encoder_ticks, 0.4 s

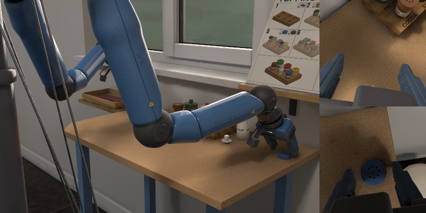R joints 20 10 93 13 -68 -21, 611 -358 34, 61 0 -79, 0 -100 0, 60. L joints 23 19 97 38 -103 -64, 580 279 122, 36 -50 -79, -82 -58 0, 88. Torso joints 620. Base. Camera -406 -889 447, 66 70 -25, 73 -69 -1
2274,2165,3107,2195,1279,1809,60,2305,2264,3150,2480,881,1315,88,620,0,0,2048

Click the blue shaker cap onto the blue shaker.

2267,2184,3049,2195,1318,1807,56,2305,2264,3149,2480,881,1315,88,620,0,0,2048
